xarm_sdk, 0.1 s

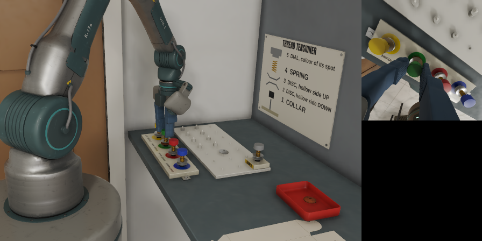R 528 -82 64, -1 0 -100, -53 -85 0, 28. Base. Camera -549 -507 517, 89 32 -33, 34 -94 2
arm.set_servo_cartesian([528.5, -81.7, 64.2, 179.8, 0.3, -32.0])
arm.set_gripper_position(268)
base.move(0.0, 0.0, 0.0)

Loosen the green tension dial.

arm.set_servo_cartesian([530.7, -82.0, 63.9, 179.7, -0.1, -21.3])
arm.set_gripper_position(1)
base.move(0.2, 0.0, 0.0)
